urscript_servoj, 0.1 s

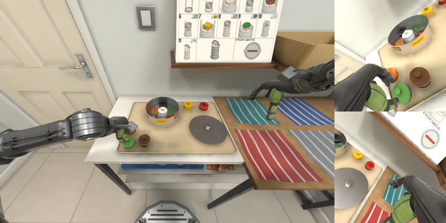R joints 60 74 -28 117 -105 93 -146, 435 -361 1000, 0 0 -100, 100 0 0, 96, tips 15 -12 123, 23 106 124, 6 106 125, -10 40 66, -21 39 60. L joints 71 59 -71 140 50 -92 76, 390 187 867, -1 1 -100, -100 0 1, 35, tips 14 -22 125, 24 -72 125, 7 -72 126, -10 -40 66, -22 -39 60. Torso joints 309. Base. Head 0 43. Camera 104 -1 1283, 73 0 -68, 0 -100 0
servoj([1.0528, 1.2880, -0.4911, 2.0391, -1.8324, 1.6273, -2.5564]) # right
rq_move(0) # right
set_thumb([0.015, -0.012, 0.123]) # right
set_index([0.023, 0.106, 0.124]) # right
set_middle([0.006, 0.106, 0.125]) # right
set_ring([-0.010, 0.040, 0.066]) # right
set_little([-0.021, 0.039, 0.060]) # right
servoj([1.2475, 1.0244, -1.2305, 2.4448, 0.8797, -1.6062, 1.3210]) # left
rq_move(161) # left
set_thumb([0.014, -0.022, 0.125]) # left
set_index([0.024, -0.072, 0.125]) # left
set_middle([0.007, -0.072, 0.126]) # left
set_ring([-0.010, -0.040, 0.066]) # left
set_little([-0.022, -0.039, 0.060]) # left
set_torso([0.309])
set_base([0.000, 0.000, 0.0000])
set_head([0.0004, 0.7520])

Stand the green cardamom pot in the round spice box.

servoj([1.2464, 1.0255, -1.2312, 2.4439, 0.8787, -1.6034, 1.3190]) # left
rq_move(160) # left
set_thumb([0.015, -0.022, 0.125]) # left
set_ring([-0.010, -0.040, 0.065]) # left
set_base([0.000, 0.000, 0.0002])
